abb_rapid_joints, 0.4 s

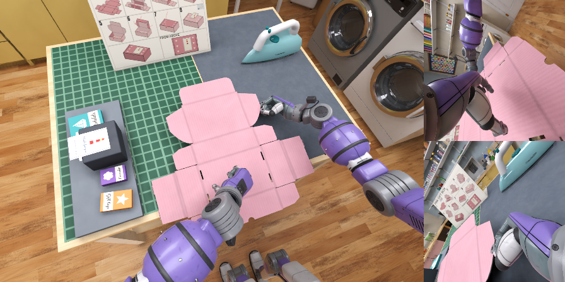R joints 39 15 -13 56 83 -44 22, 592 -99 46, 12 96 -25, 92 -20 -34, 0, tips 21 44 81, 18 46 124, 6 44 75, -10 40 66. L joints 38 52 -64 127 21 -47 -12, 374 87 58, 53 12 -84, -22 98 1, 53, tips 15 0 124, 15 -94 126, 6 -44 74, -10 -40 66. Torso joints 524. Base. Camera 222 236 719, 40 -19 -90, -32 -95 6
T_ROB_R: MoveAbsJ [39.1,15.3,-13.1,56.3,83.4,-43.9,21.8], vmax, fine, tool0;
T_ROB_R: g_MoveTo 0.0;
T_ROB_R: Set_thumb [21.5,44.0,80.5];
T_ROB_R: Set_index [17.6,46.0,123.9];
T_ROB_R: Set_middle [6.4,43.7,74.5];
T_ROB_R: Set_ring [-10.2,39.9,66.0];
T_ROB_L: MoveAbsJ [38.2,52.3,-63.9,127.4,20.7,-47.3,-12.1], vmax, fine, tool0;
T_ROB_L: g_MoveTo 53.5;
T_ROB_L: Set_thumb [15.0,0.0,124.2];
T_ROB_L: Set_index [15.1,-93.5,125.9];
T_ROB_L: Set_middle [6.3,-43.5,74.2];
T_ROB_L: Set_ring [-10.0,-40.3,66.2];
Set_torso [523.8];
Set_base [0.0,0.0,0.0];

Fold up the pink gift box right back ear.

T_ROB_R: MoveAbsJ [39.2,15.2,-13.1,56.1,83.4,-43.9,21.7], vmax, fine, tool0;
T_ROB_R: Set_thumb [22.0,44.6,80.9];
T_ROB_R: Set_index [16.6,49.0,124.8];
T_ROB_R: Set_middle [6.2,43.4,74.9];
T_ROB_R: Set_ring [-10.2,39.9,65.9];
T_ROB_L: MoveAbsJ [31.3,49.4,-63.9,120.0,7.0,-38.1,-12.8], vmax, fine, tool0;
T_ROB_L: g_MoveTo 53.6;
T_ROB_L: Set_index [15.1,-93.7,125.9];
T_ROB_L: Set_middle [6.3,-43.5,74.3];
T_ROB_L: Set_ring [-10.0,-40.3,66.4];
Set_base [0.1,0.0,0.0];
